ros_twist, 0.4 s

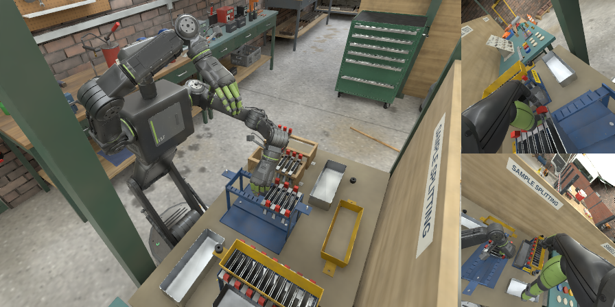R 427 8 624, 0 0 -100, 100 0 0, 96, tips 15 -12 123, 21 106 124, 4 106 125, -13 107 122, -28 104 102. L 531 53 248, -1 0 -100, -11 99 0, 4, tips 15 -33 124, 16 -57 125, 6 -45 63, -10 -43 56, -22 -42 51. Base. Camera 892 -489 1024, -50 55 -67, 77 64 -5

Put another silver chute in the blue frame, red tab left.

right_twist: {linear: {x: 0.001, y: 0.000, z: 0.000}, angular: {x: 0.00, y: 0.00, z: 0.00}}
right_gripper: {position: 0.096}
right_thumb: {thumb_x: 0.000, thumb_y: 0.000, thumb_z: 0.000}
right_index: {index_x: 0.000, index_y: 0.000, index_z: 0.000}
right_middle: {middle_x: 0.000, middle_y: 0.000, middle_z: 0.000}
right_ring: {ring_x: 0.000, ring_y: 0.000, ring_z: 0.000}
right_little: {little_x: 0.000, little_y: 0.000, little_z: 0.000}
left_twist: {linear: {x: 0.015, y: -0.001, z: -0.025}, angular: {x: -0.01, y: 0.11, z: 0.05}}
left_gripper: {position: 0.000}
left_thumb: {thumb_x: 0.000, thumb_y: 0.000, thumb_z: 0.000}
left_index: {index_x: 0.000, index_y: 0.000, index_z: 0.000}
left_middle: {middle_x: 0.000, middle_y: 0.000, middle_z: 0.000}
left_ring: {ring_x: 0.000, ring_y: 0.000, ring_z: 0.000}
left_little: {little_x: 0.000, little_y: 0.000, little_z: 0.000}
cmd_vel: {linear: {x: 0.000, y: 0.000}, angular: {z: 0.000}}
